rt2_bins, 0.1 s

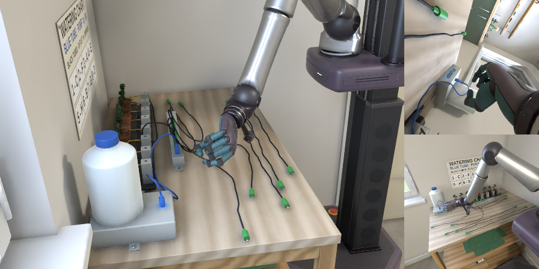R 600 449 977, 91 23 -33, -26 96 -4, 11, tips 17 29 106, 17 66 107, 6 43 74, -10 40 66, -21 39 60. Base. Camera 681 1354 1493, -9 -89 -44, -99 13 -5

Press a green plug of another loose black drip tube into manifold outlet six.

0 119 107 128 126 133 141 225 128 128 128 128 128 128 128 128 128 128 128 128 128 128 128 128 128 128
